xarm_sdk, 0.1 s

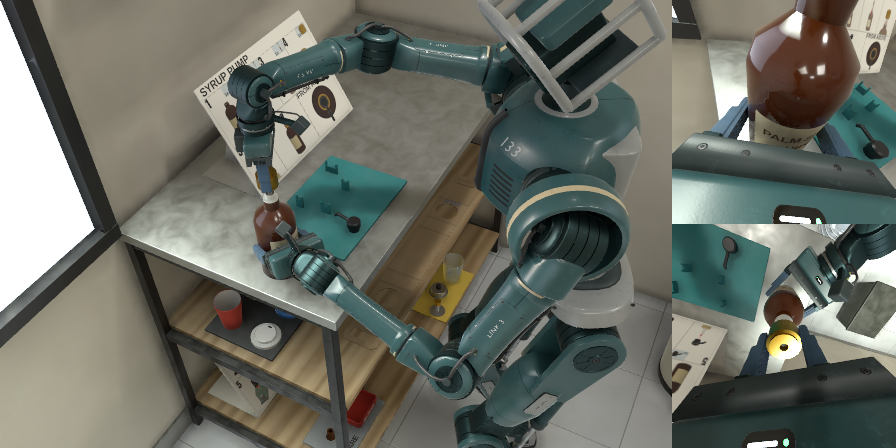R 562 -38 253, -1 0 -100, -6 100 0, 40. L 561 -38 78, 51 -78 -35, -84 -54 0, 85. Base. Camera 311 1024 1140, 8 -72 -69, -100 -5 -7
right.set_servo_cartesian([561.7, -38.0, 252.6, 179.9, -0.4, -176.5])
right.set_gripper_position(313)
left.set_servo_cartesian([561.0, -38.4, 77.8, 179.9, -69.3, -56.9])
left.set_gripper_position(657)
base.move(0.0, 0.0, 0.0)

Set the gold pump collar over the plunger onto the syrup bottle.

right.set_servo_cartesian([561.6, -37.9, 246.6, 179.9, -0.4, -176.5])
right.set_gripper_position(242)
left.set_servo_cartesian([560.9, -38.3, 77.8, 179.9, -69.2, -56.9])
left.set_gripper_position(580)
base.move(-0.2, -0.1, 0.0)
